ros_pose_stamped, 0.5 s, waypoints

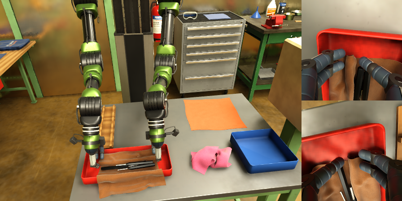R 738 -92 883, -9 -1 -100, -100 -1 9, 24, tips 0 -21 146, 12 20 146, -12 20 146. L 708 146 882, -9 -1 -100, 99 11 -9, 23, tips 0 20 145, 12 -19 147, -12 -20 147. Base. Camera 1353 162 1560, -84 -4 -54, -3 100 -4
right_pose: {position: {x: 0.7383, y: -0.0918, z: 0.8827}, orientation: {x: 0.710, y: -0.702, z: -0.031, w: 0.036}}
right_gripper: {position: 0.0239}
right_thumb: {thumb_x: 0.0000, thumb_y: -0.0213, thumb_z: 0.1457}
right_index: {index_x: 0.0115, index_y: 0.0197, index_z: 0.1462}
right_middle: {middle_x: -0.0115, middle_y: 0.0197, middle_z: 0.1462}
left_pose: {position: {x: 0.7080, y: 0.1459, z: 0.8815}, orientation: {x: -0.668, y: -0.743, z: 0.033, w: 0.028}}
left_gripper: {position: 0.0227}
left_thumb: {thumb_x: 0.0000, thumb_y: 0.0204, thumb_z: 0.1453}
left_index: {index_x: 0.0115, index_y: -0.0190, index_z: 0.1466}
left_middle: {middle_x: -0.0115, middle_y: -0.0197, middle_z: 0.1466}
base: {forward: 0.0000, left: 0.0000, turn_left: 0.000}

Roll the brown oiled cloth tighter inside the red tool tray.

right_pose: {position: {x: 0.7370, y: -0.0897, z: 0.8739}, orientation: {x: 0.710, y: -0.702, z: -0.037, w: 0.040}}
right_gripper: {position: 0.0228}
right_thumb: {thumb_x: 0.0000, thumb_y: -0.0206, thumb_z: 0.1449}
right_index: {index_x: 0.0115, index_y: 0.0197, index_z: 0.1472}
right_middle: {middle_x: -0.0115, middle_y: 0.0193, middle_z: 0.1461}
left_pose: {position: {x: 0.7079, y: 0.1441, z: 0.8731}, orientation: {x: -0.667, y: -0.743, z: 0.036, w: 0.032}}
left_gripper: {position: 0.0230}
left_thumb: {thumb_x: 0.0000, thumb_y: 0.0207, thumb_z: 0.1453}
left_index: {index_x: 0.0115, index_y: -0.0188, index_z: 0.1467}
left_middle: {middle_x: -0.0115, middle_y: -0.0199, middle_z: 0.1467}
base: {forward: 0.0000, left: -0.0002, turn_left: 0.000}
